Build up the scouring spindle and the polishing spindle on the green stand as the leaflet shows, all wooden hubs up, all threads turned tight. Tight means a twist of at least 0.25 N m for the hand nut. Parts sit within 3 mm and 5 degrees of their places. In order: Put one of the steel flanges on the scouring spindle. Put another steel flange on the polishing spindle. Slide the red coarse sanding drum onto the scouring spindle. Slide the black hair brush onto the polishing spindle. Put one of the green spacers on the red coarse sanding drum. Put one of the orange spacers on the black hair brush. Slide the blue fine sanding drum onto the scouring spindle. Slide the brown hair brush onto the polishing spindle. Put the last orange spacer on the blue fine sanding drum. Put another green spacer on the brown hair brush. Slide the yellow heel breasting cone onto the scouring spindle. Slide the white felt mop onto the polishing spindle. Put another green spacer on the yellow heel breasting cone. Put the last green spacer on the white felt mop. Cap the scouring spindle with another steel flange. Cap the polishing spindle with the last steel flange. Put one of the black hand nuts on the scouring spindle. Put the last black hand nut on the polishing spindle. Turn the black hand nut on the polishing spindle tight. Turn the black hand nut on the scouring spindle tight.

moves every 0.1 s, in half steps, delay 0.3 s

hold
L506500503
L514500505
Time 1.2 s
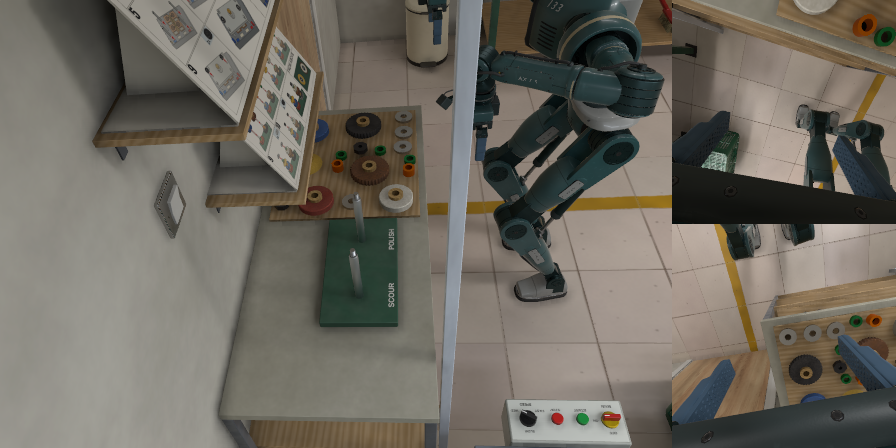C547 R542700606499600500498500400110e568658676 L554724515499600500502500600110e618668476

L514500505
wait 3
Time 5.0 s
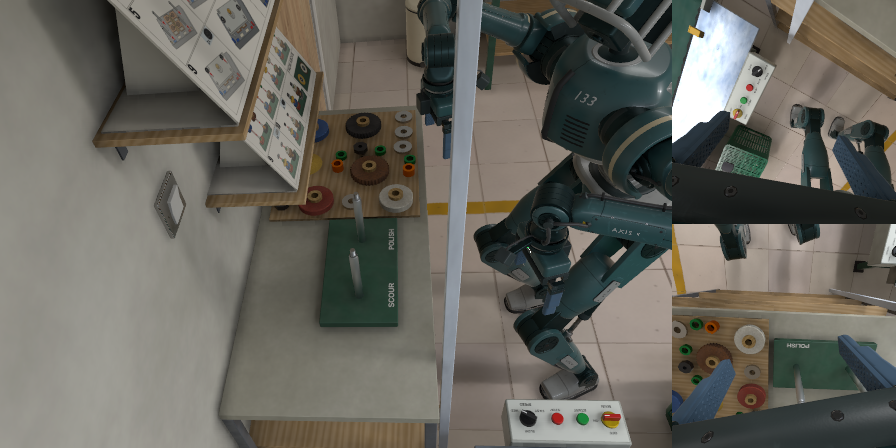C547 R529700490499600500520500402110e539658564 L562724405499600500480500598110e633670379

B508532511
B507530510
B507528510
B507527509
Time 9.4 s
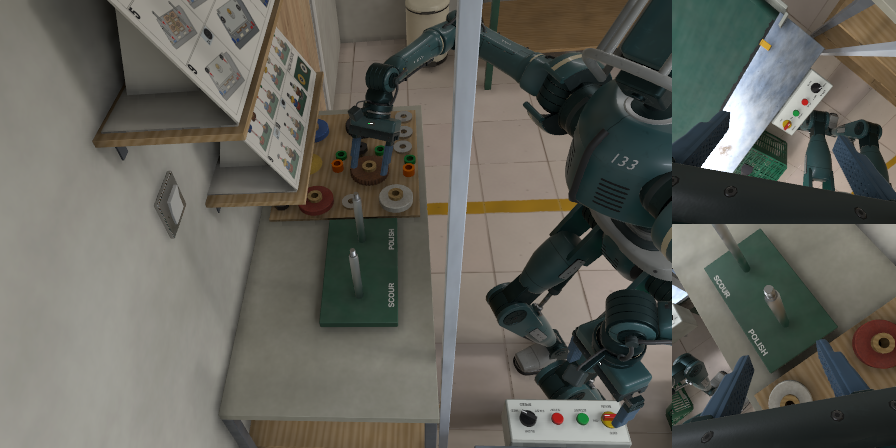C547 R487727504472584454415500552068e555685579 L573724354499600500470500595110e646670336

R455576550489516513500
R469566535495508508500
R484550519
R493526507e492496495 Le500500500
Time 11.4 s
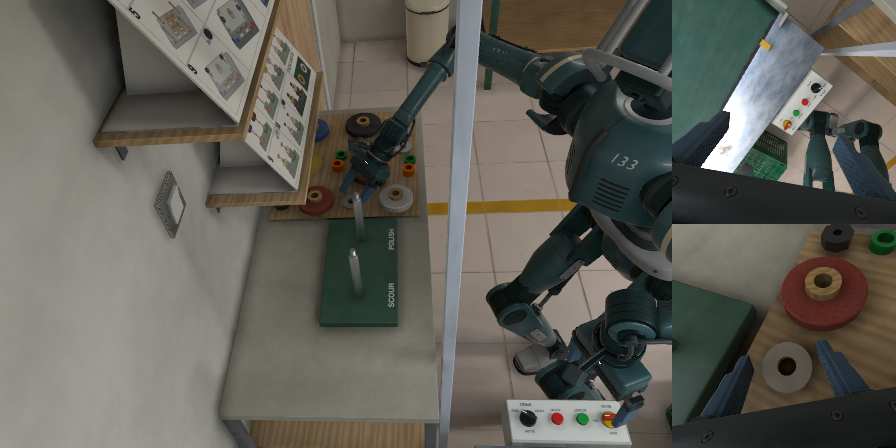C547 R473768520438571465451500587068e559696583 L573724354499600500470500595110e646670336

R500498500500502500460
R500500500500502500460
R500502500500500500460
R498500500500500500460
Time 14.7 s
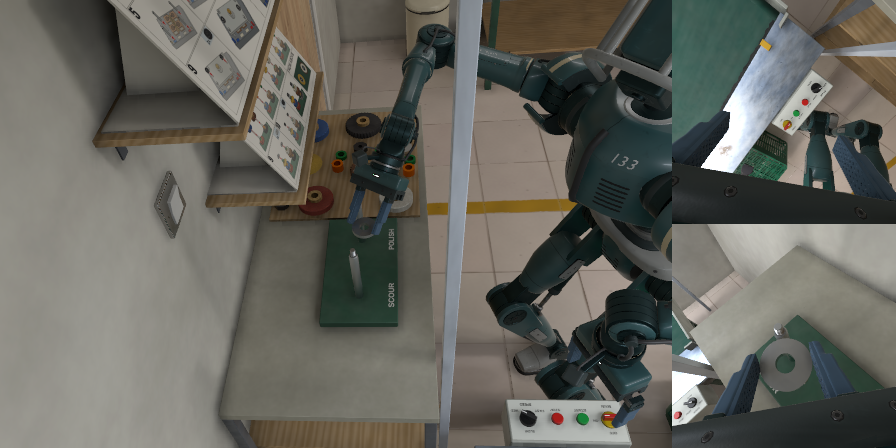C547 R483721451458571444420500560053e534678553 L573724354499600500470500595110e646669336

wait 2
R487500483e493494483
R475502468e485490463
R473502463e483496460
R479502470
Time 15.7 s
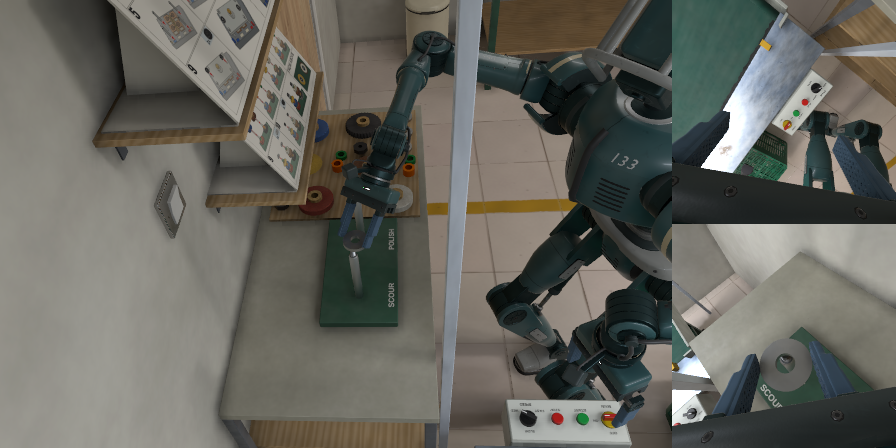C547 R478721443458571444420500560053e530678544 L573724354499600500470500595110e646669336

R498528498
R500536500
R500542500
R500550500
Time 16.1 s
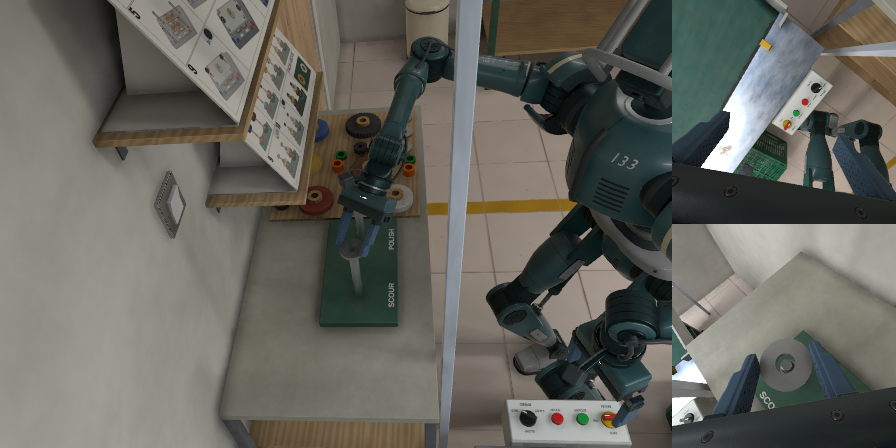C547 R476725440458571444420500560053e529679540 L573724354499600500470500595110e646669336

R500568500
R500584500500500502500e495534493
R500592500e495536491
R500590500
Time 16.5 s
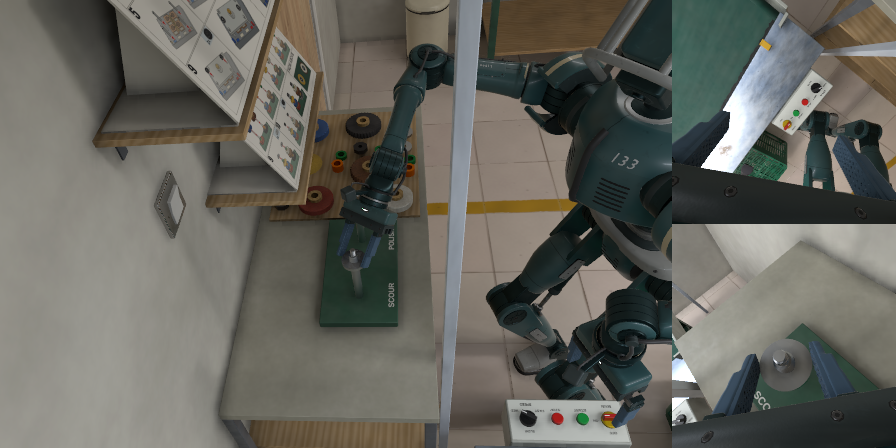C547 R476735440458571444420500560053e528683540 L573724354499600500470500595110e646669336

R500586500
R500578502
R500556502
R500534500500500500515
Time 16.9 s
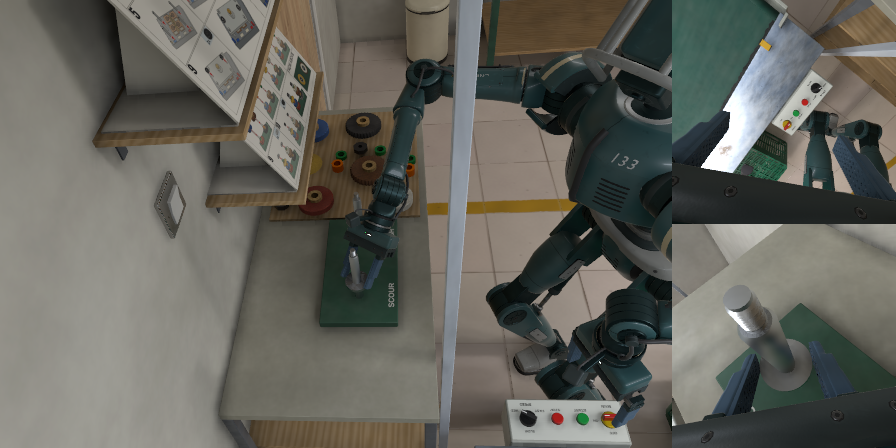C547 R476755440457571444420500560053e527692538 L573724354499600500470500595110e646669336

R500514500
hold
hold
hold
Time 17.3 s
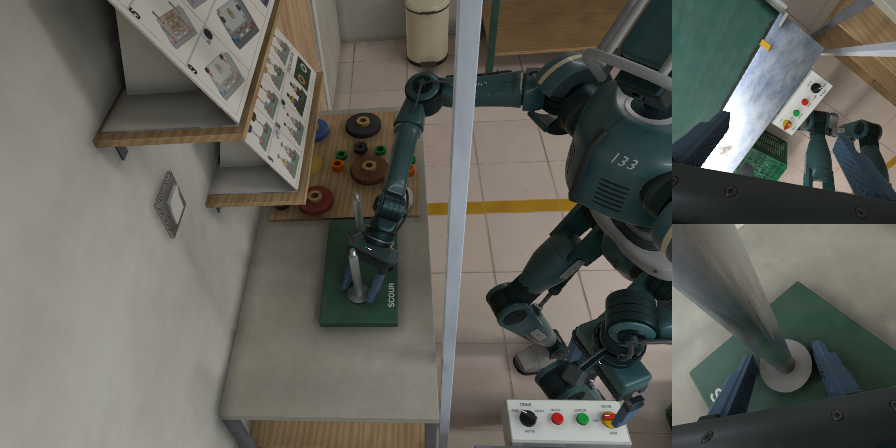C547 R476766440457571444420500560064e526700536 L573724354499600500470500595110e646669336

hold
R513486515
R529472535e510476543
R545464558
R556466573
R559470584
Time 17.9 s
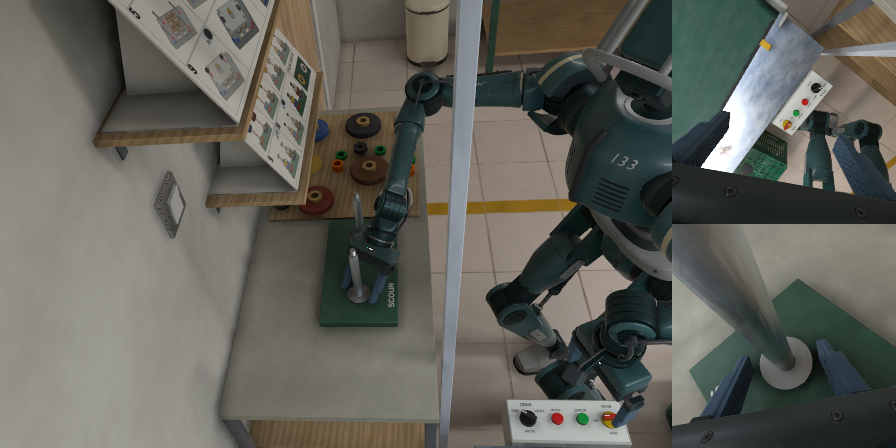C547 R477765441457571444420500560068e527700538 L573724354500600500470500595110e646669336

R558480592
R550488597e562488592
R541494602500500498500e570486589
R527498607
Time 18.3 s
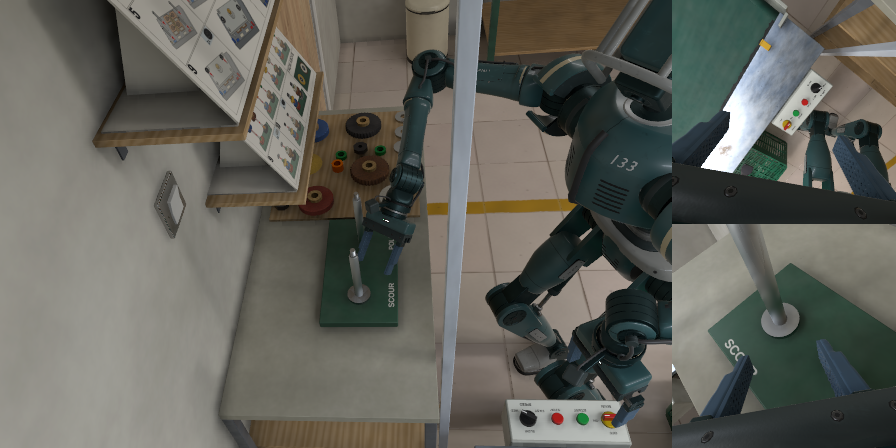C547 R488758457457570444421500561068e534696556 L573724354499600500470500595110e646670336

R516502610
R506500611
R500502610
R496500610
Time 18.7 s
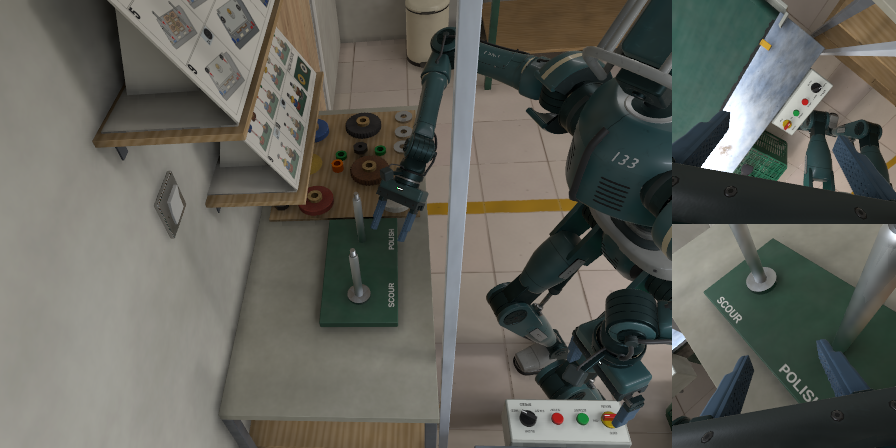C547 R497756479457571444421500561068e549693575 L573724354500600500470500595110e646669336

R498496610
R508486609500498500500e589516532
R519482606e592522526
R527478603e593526520
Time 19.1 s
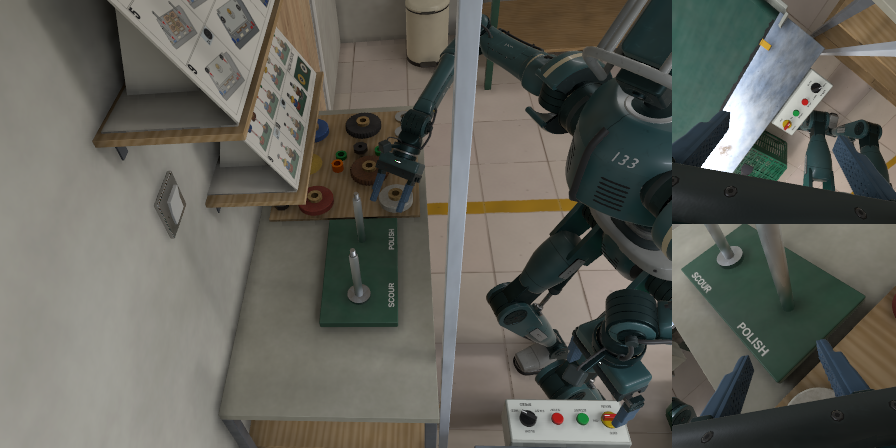C547 R497756503457571444421500561068e568694588 L573724354499600500470500595110e646669336

R533478601
R535484602
R535492604500500500500
R533504603
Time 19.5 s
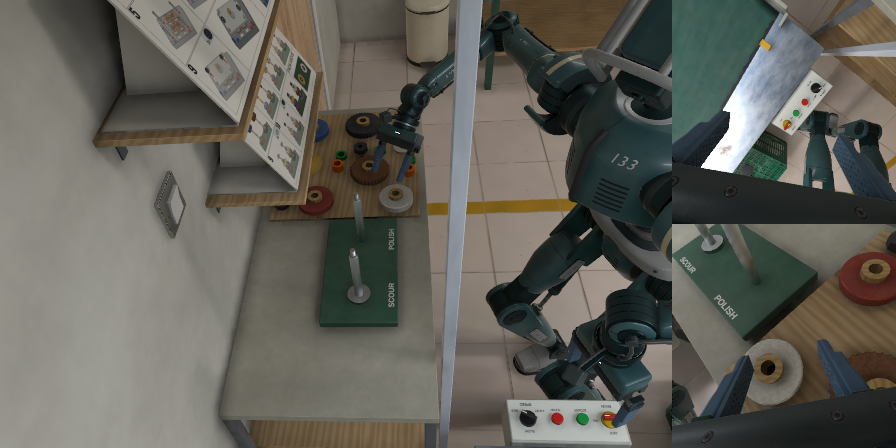C547 R500752527457571444420500561068e588699594 L573724354499600500470500595110e646669336

R531514603e551524494
R527526601500498500500
R524538592
R516542568
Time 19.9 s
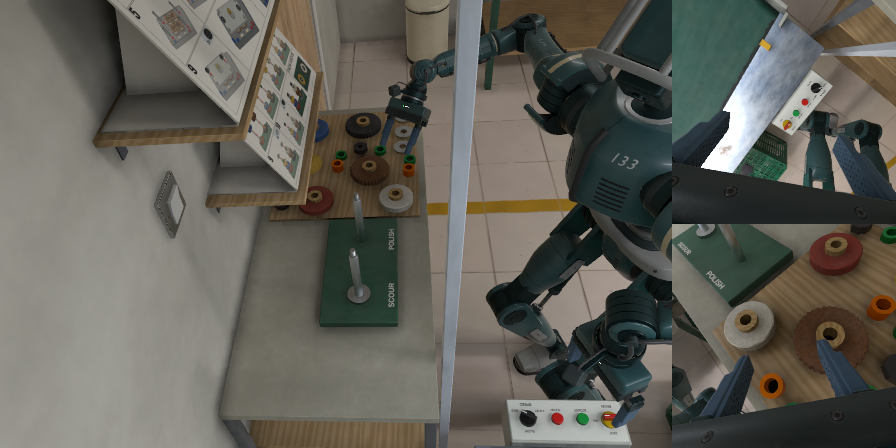C547 R508750550457570444421500561068e605703595 L573724354499600500470500595110e646669336

R509540539
R503526516
hold
hold
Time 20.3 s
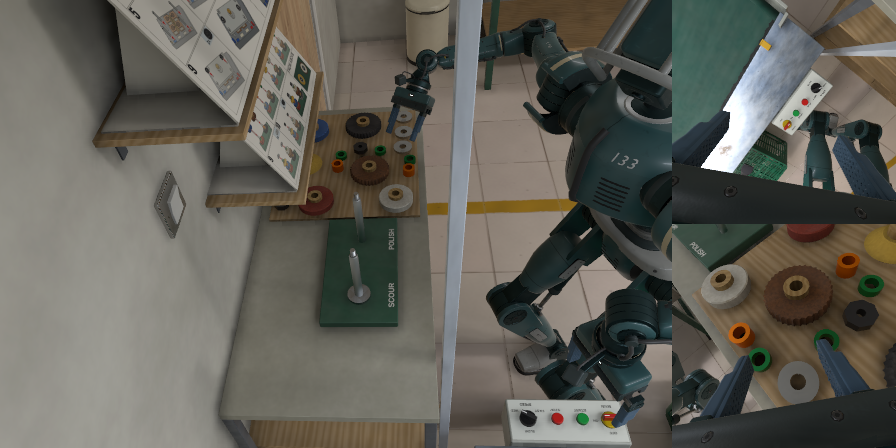C547 R513757569457570443420500560068e610707594 L573724355499600500470500595110e646669336

hold
R502520502
R502540502
R502542500e492512499
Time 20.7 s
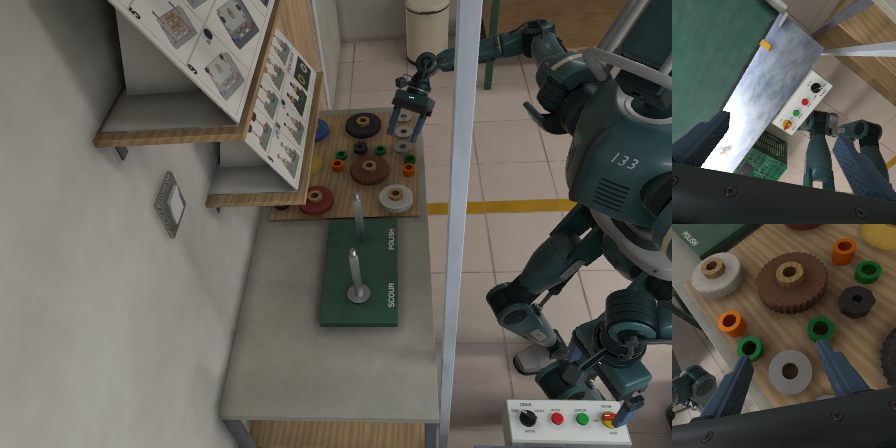C547 R513761571457570443420500560068e610707594 L573724354499600500470500595110e646669336

R500532500e494510499
R500518500e496506500
Re498502500
hold
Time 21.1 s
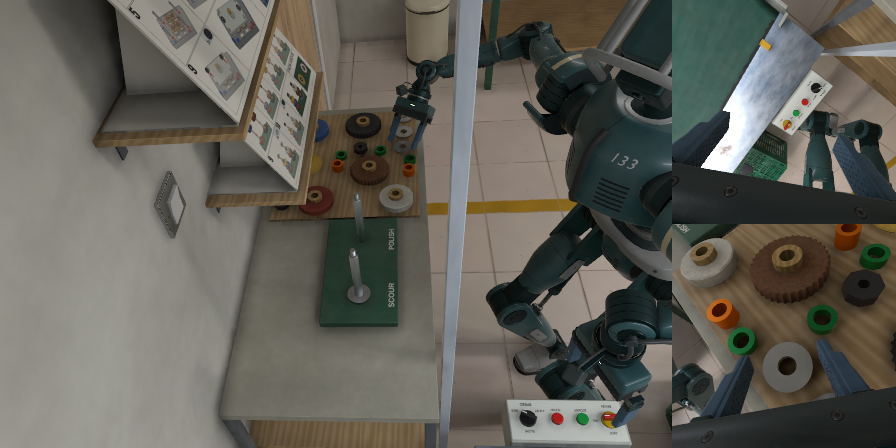C547 R513768571458570443420500560068e609708594 L573724354499600500470500595110e646669336

R500500500500500500460
R500500500500500500460
R500500500500500500460
R500500500500500500460
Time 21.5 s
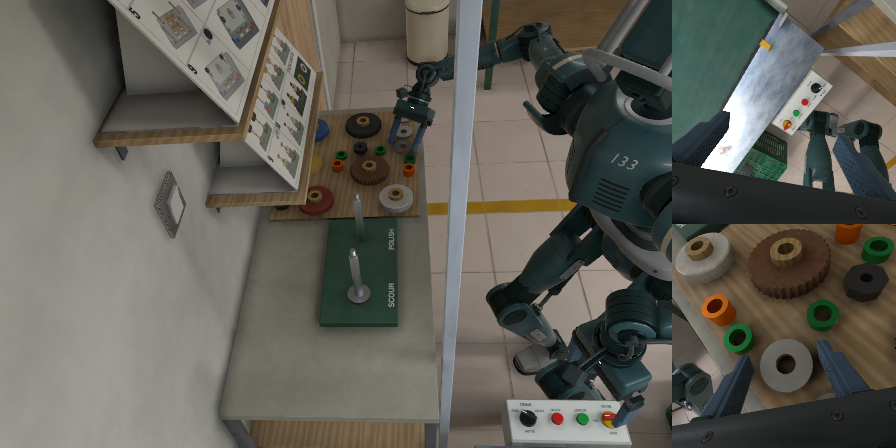C547 R513769571457570443420500560068e608709594 L573724354499600500470500595110e646670336

R500500500500500500490
R500500500500500500490
R500500500500500500490
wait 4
R499478494
R495456484
R489440463
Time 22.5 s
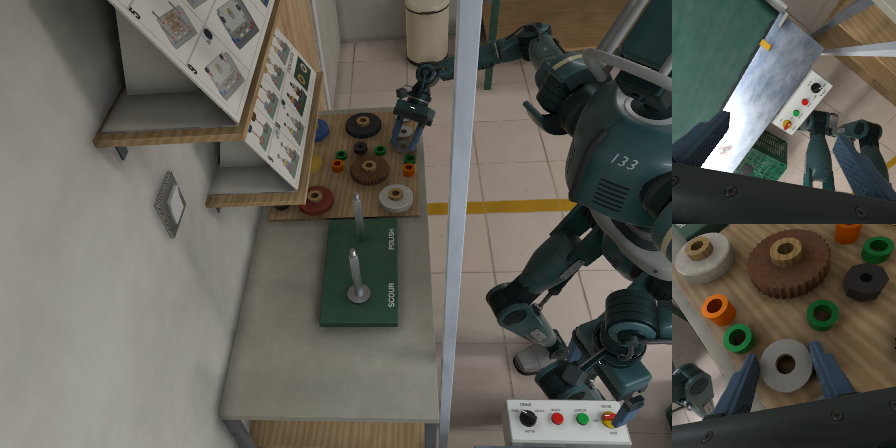C547 R513769571457570443420500560053e608709594 L573724354499600500470500595110e646670336

R483432440500502500500e500488502
R477436424
R473442417500506500500
R474448413500510500500
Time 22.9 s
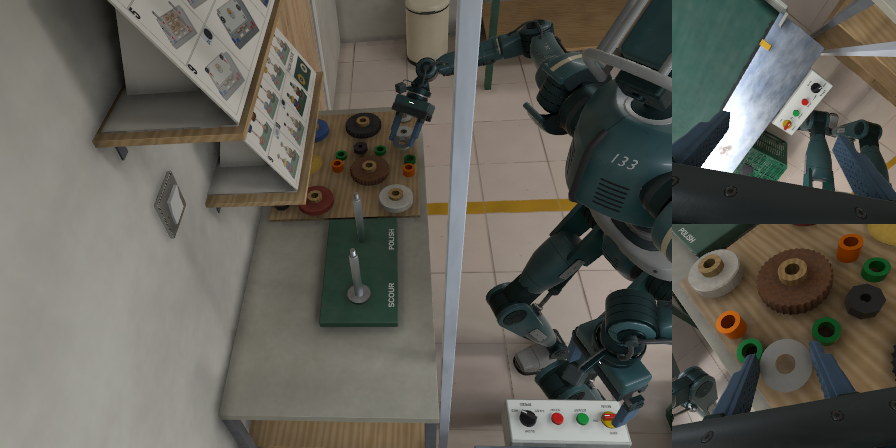C547 R512761567457571443420500560053e609706594 L573724354499600500470500595110e646670336

R474450413500516500500
R472450413500522500500e464484503
R472452413498524500500e452488500
R474452413498526500500e442488497
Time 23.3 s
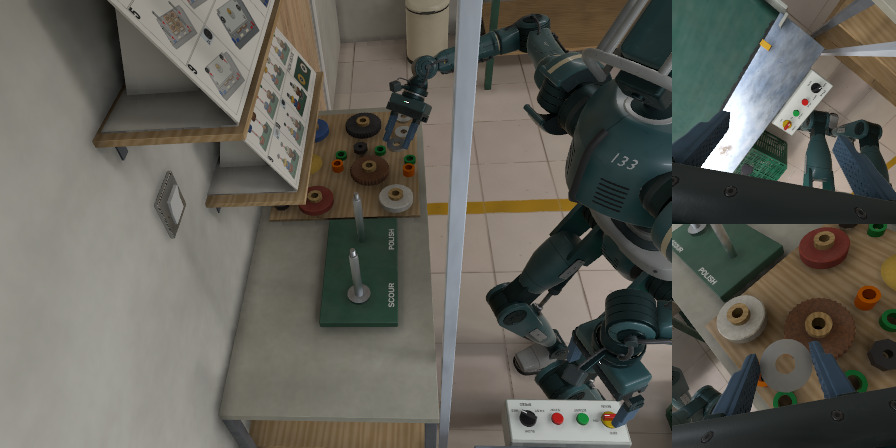C547 R507749550455571446423500564053e605702595 L573724354499600500470500595110e646669336

R474452413500526500500
R472450413500522500500
R474452413498520500500
R474450413498516500500
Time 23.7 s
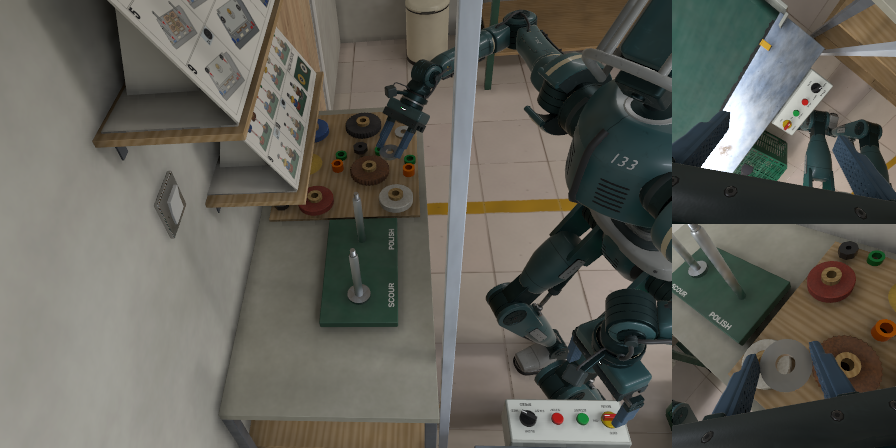C547 R501738530446571454435500576053e595699595 L573724354499600500470500595110e646669336

R474452413500512500500
R472460411500510500500
R474468413500506502500
R478482428
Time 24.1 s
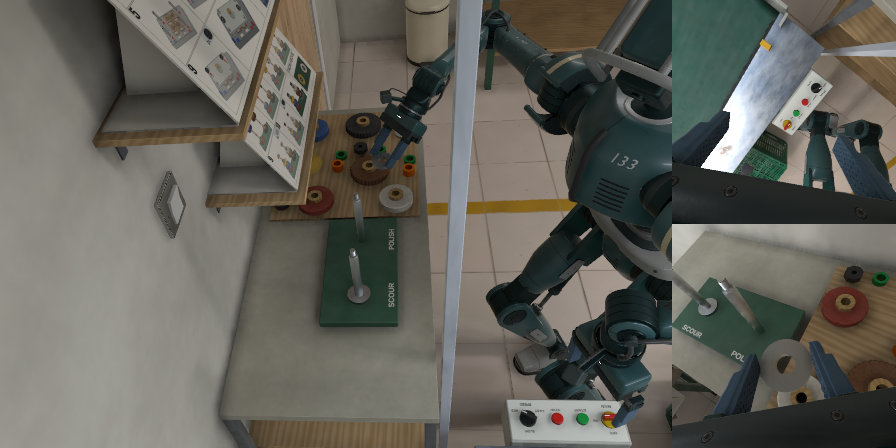C547 R496727511440571462447500585053e575694591 L573724354499600500470500595110e646669336

R487494449
R492500473
hold
hold
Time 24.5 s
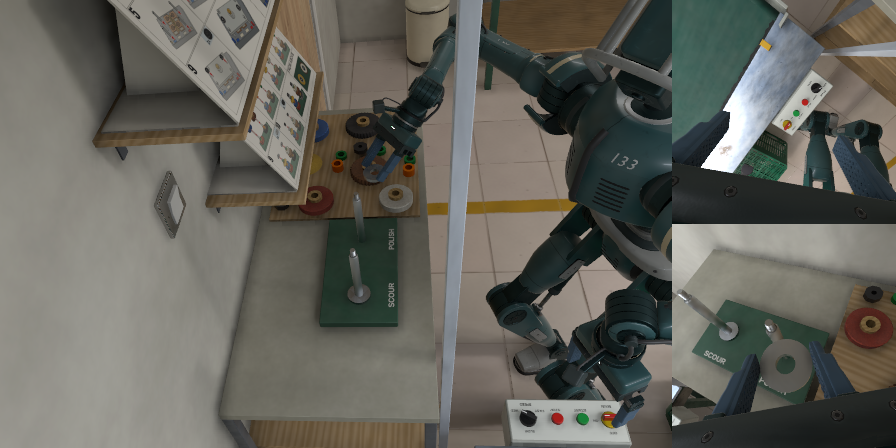C547 R490720493438571465451500587053e555688580 L573724354499600500470500595110e646669336

R502500502500502500500
R502500500
hold
R496500498
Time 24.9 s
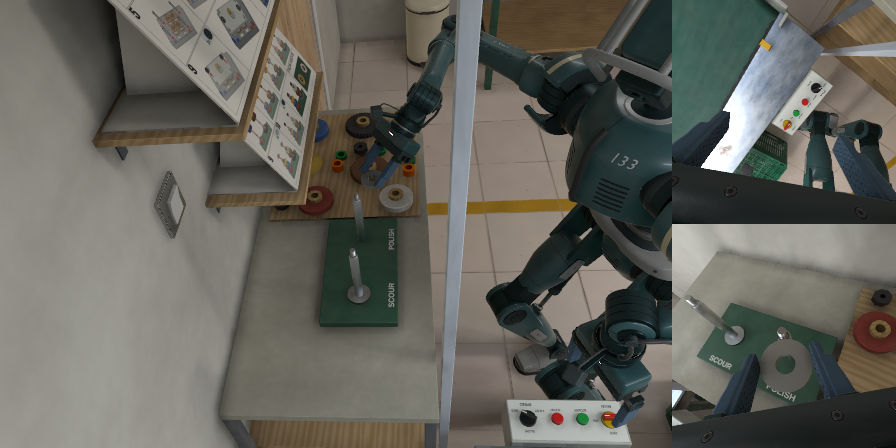C547 R489720489438570465451500587053e552687578 L573724354499600500470500595110e646669336

R481500490
R466500481e476490478
R464502479e474486474
R470504481
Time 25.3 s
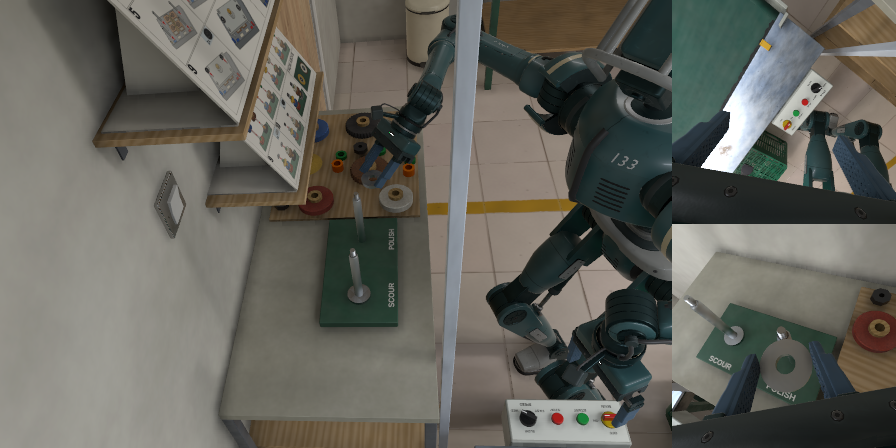C547 R489721489438570466452500588053e552687577 L573724354499600500470500595110e646669336

R477504486
R481508490
R487514493
R492520495
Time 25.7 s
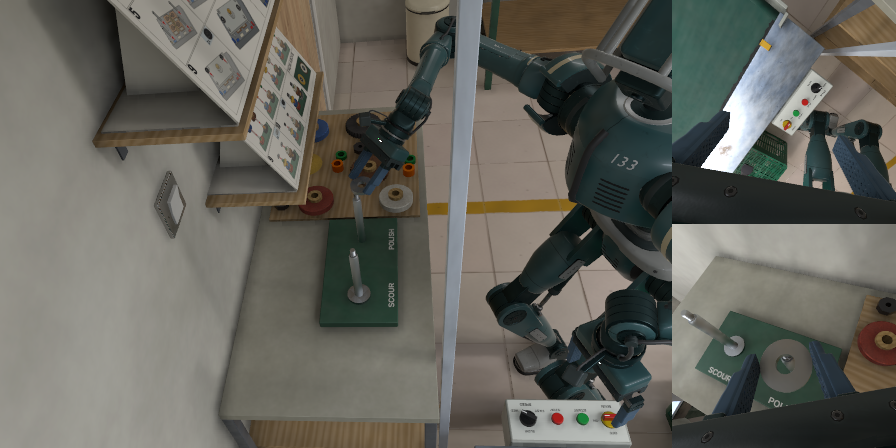C547 R482721485438571466452500587053e547685572 L573724354499600500470500595110e646670336

R496528498
R498536500
R500542500
R502550500
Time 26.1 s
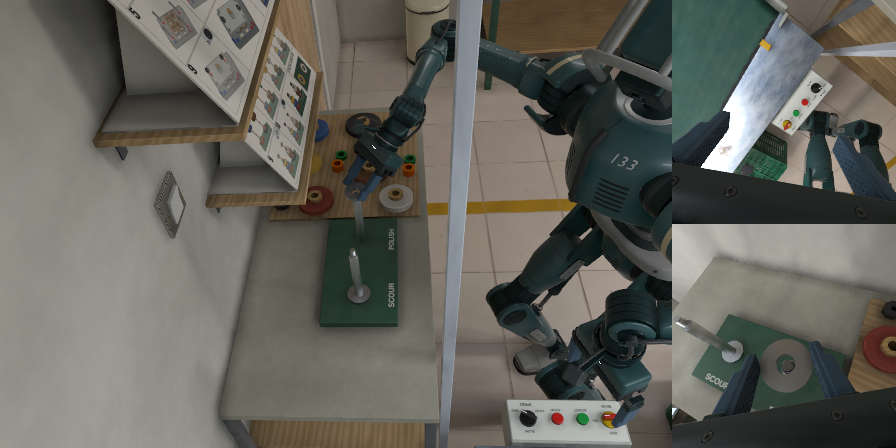C547 R479724483438571466451500587053e545686570 L573724354499600500470500595110e646670336

R500570500
R500594500
R500590500e493526491
R500590500
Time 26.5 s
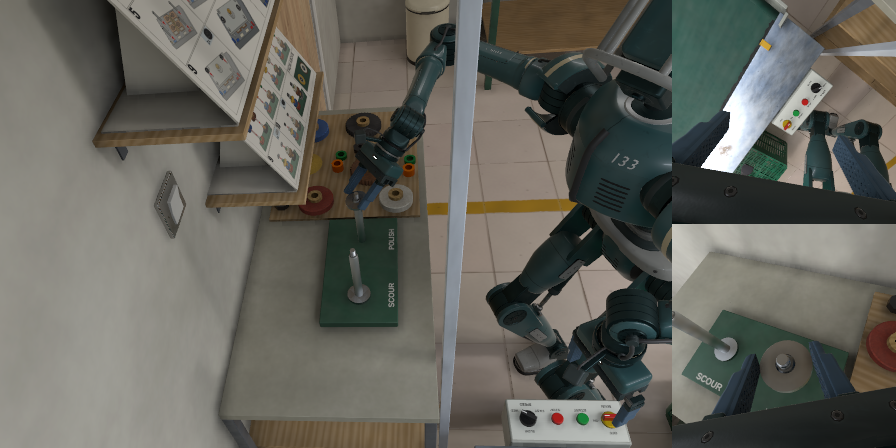C547 R479732483437570466452500588053e544690570 L574724355499600500470500595110e646670336

R500586500
R502578500
R502554500
R502532500500500500515
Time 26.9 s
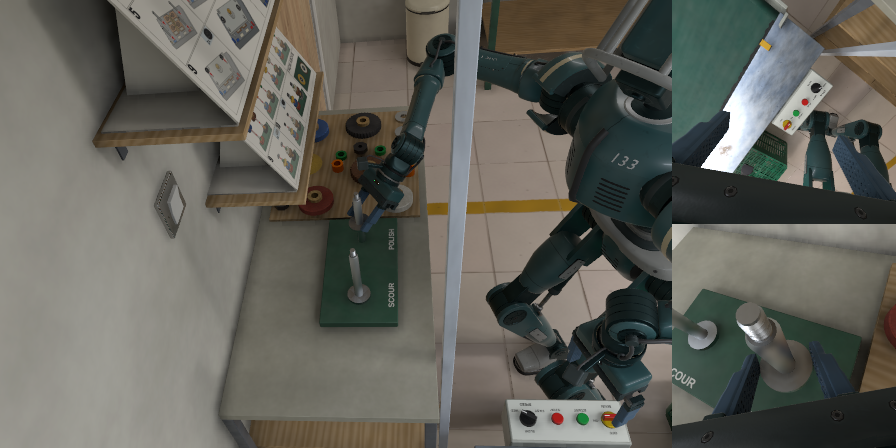C547 R479753483438570466452500587053e543696569 L573724354499600500470500595110e646669336

R502512500
hold
hold
hold
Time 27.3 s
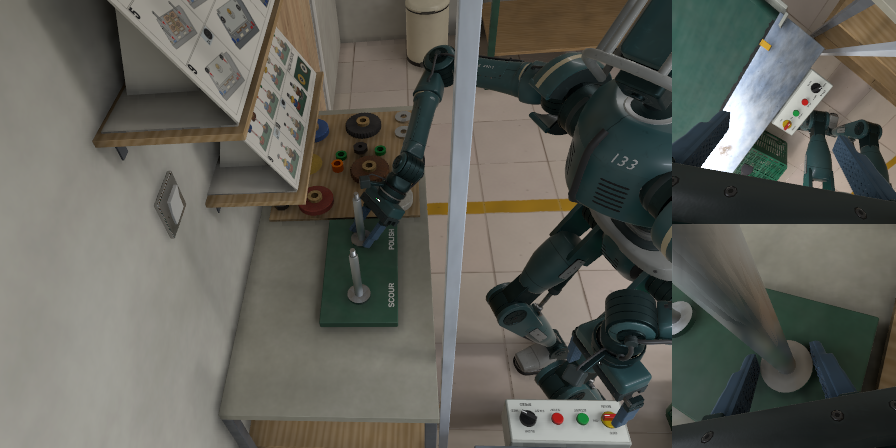C547 R479766483438570465451500587059e542702567 L573724354499600500470500595110e646669336

hold
R513486511
R526468526
R528452549
R520446566500502498500e553466555
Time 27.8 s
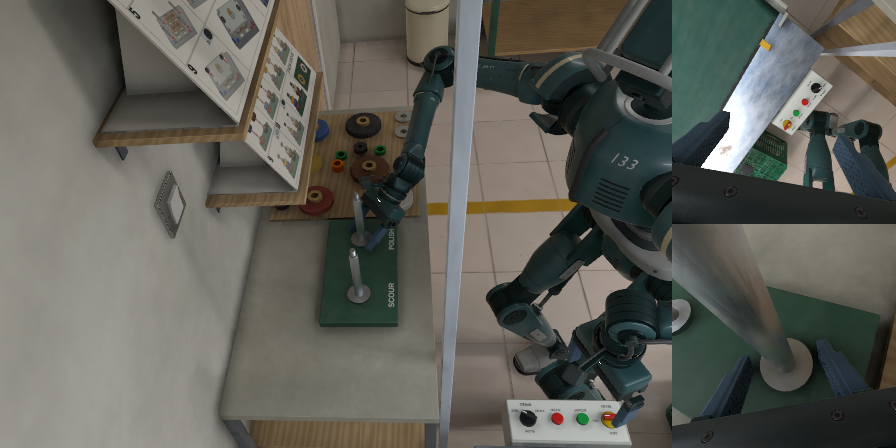C547 R479766483438570465451500587068e542702567 L573724354499600500470500595110e646669336

R489450577500506498500
R457458578500508500490
R433466574500512500500
R420472569500514500491
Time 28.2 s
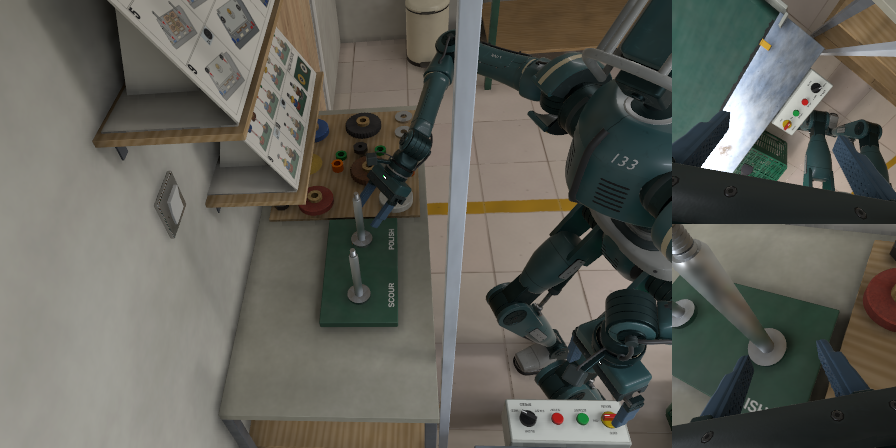C547 R484755495438571466453500588068e551697576 L573724355499600500470500595110e646670336

R412480562500518500500
R408488560500522500500
R411506556502520500500e466496475
R419524551502514500500e464498471
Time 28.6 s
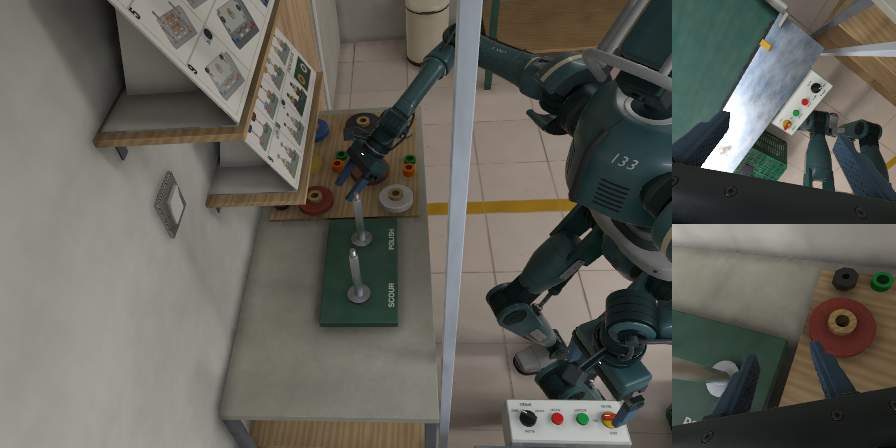C547 R468748511435571472461500592054e555695580 L573724354499600500470500595110e646670336

R445536533
R472540518
R491526507500502502500
R498510502
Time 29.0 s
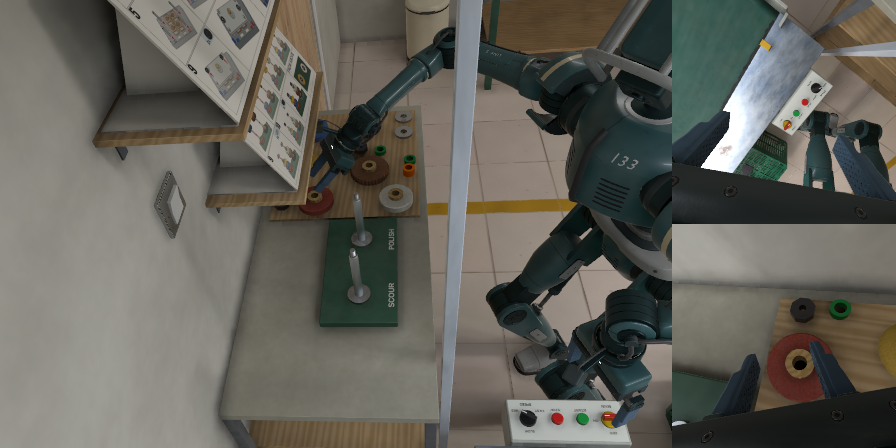C547 R450750522432571481473500596054e549694575 L573724354499600500470500595110e646669336

hold
R500500500
R502504500
R502520500500496500500
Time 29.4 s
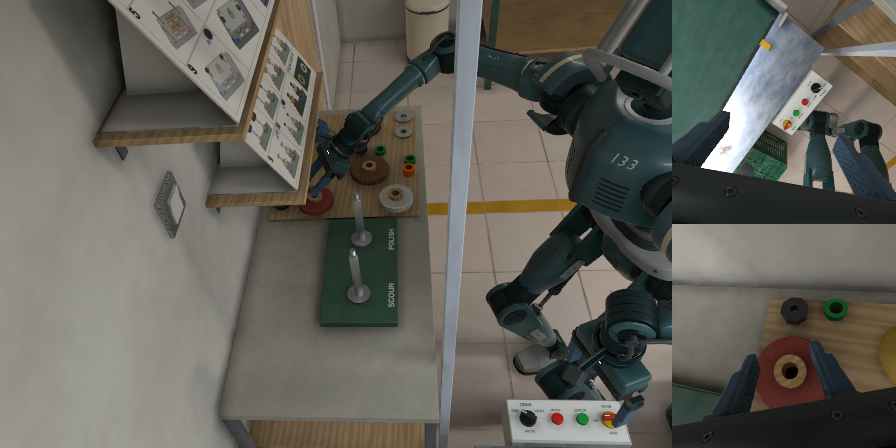C547 R448755523432571481474500596054e547696573 L573724354499600500470500595110e646669336

R502538500500494498500
R502542500
R502532498
R502518500
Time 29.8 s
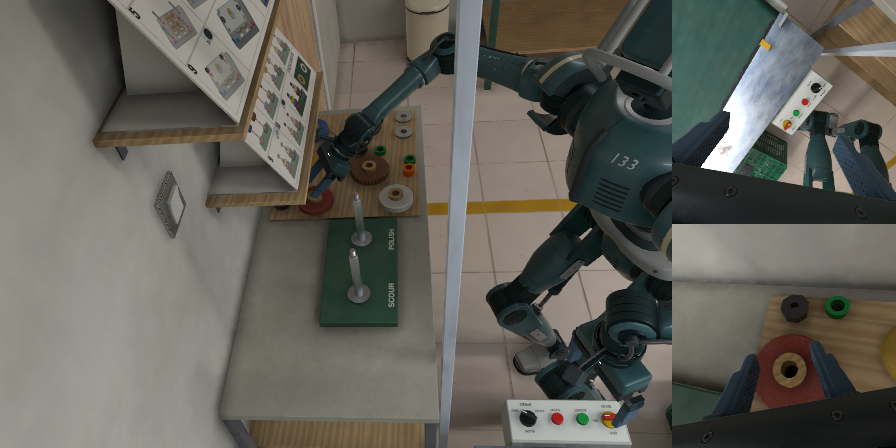C547 R448758523432571480472500596054e547697572 L573724354499600500470500595110e646669336

R500504500
hold
R500500500500500500460
R500500500500500500460
